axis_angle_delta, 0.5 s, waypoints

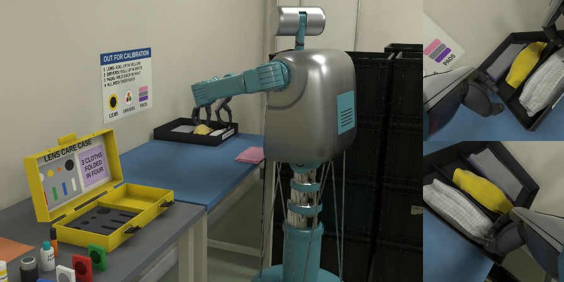R 585 -278 892, -44 -9 -89, 87 19 -45, 17, tips 16 31 124, 21 63 125, 4 64 125. L 568 -40 932, 0 -9 -100, -100 -1 0, 30, tips 15 -25 124, 21 -69 125, 4 -70 125. Base. Camera -810 1813 1462, 56 -79 -26, -81 -58 1

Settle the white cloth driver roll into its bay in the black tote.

right position: -0.1 -0.1 -2.0; rotation: -0.49 0.74 0.46 0.9; gripper: 1.6; thumb: 0.0 -0.1 0.0; index: 0.0 -0.1 0.0; middle: 0.0 -0.1 0.0
left position: 0.0 0.0 0.0; gripper: 3.0; thumb: 0.1 0.0 0.0; index: 0.0 0.0 0.0; middle: 0.0 0.0 0.0
base: 0.0 0.0 0.0
